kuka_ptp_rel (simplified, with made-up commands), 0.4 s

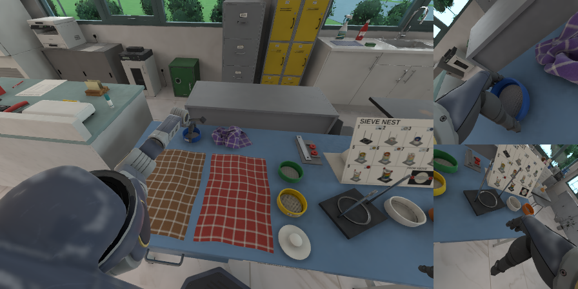R joints 83 19 -42 129 30 -106 -10, 350 -369 952, 0 0 -100, 98 -18 0, 96, tips 15 -12 123, 21 106 124, 4 106 125, -13 107 122, -28 104 102. L joints 48 61 -56 40 39 -50 13, 640 517 828, 0 0 -100, -90 -43 0, 96, tips 15 14 122, 22 -110 123, 4 -106 125, -12 -102 121, -28 -101 104. Torso joints 581. Base. Head 30 45. Camera 103 41 1445, 61 35 -71, 50 -87 0

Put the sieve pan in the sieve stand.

R: PTP_REL {A1 0.12, A2 -0.05, A3 0.07, A4 0.06, A5 0.10, A6 -0.04, A7 -0.11}
L: PTP_REL {A1 0.51, A2 0.05, A3 -0.01, A4 1.13, A5 -0.18, A6 -0.81, A7 0.27}
L: GRIP(93.3)
L: SET_thumb({thumb_x 0.3, thumb_y 1.0, thumb_z 0.2})
L: SET_index({index_x -0.4, index_y 1.6, index_z 0.7})
